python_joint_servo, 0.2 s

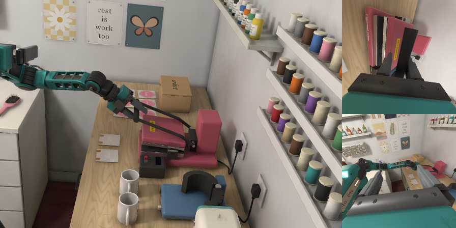R joints 60 28 -9 124 -73 79 -4, 334 -58 529, 5 98 -20, 100 -4 6, 94. L joints 24 46 -19 95 -153 54 119, 604 389 160, 81 10 -58, 58 7 81, 37. Torso joints 160. Camera 727 -907 869, -1 88 -47, 99 7 11
right.servo_j([1.048, 0.494, -0.161, 2.160, -1.283, 1.375, -0.079])
right.gripper.move(0.094)
left.servo_j([0.421, 0.800, -0.326, 1.659, -2.676, 0.944, 2.082])
left.gripper.move(0.037)
torso.move(0.160)

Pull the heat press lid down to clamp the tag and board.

right.servo_j([1.050, 0.495, -0.160, 2.160, -1.282, 1.376, -0.077])
left.servo_j([0.426, 0.799, -0.328, 1.654, -2.669, 0.949, 2.078])
left.gripper.move(0.060)
